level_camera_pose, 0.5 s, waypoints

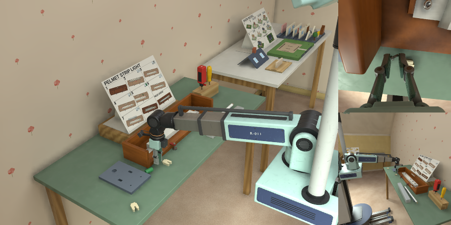R -111 1075 1400, -5 100 -1, 46 3 89, 17. Base. Camera 1107, -3 50 86, 100 5 0
R472769600495600499546503589017 B500500500

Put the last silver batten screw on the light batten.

R481770588493599491571511569012 B499500500
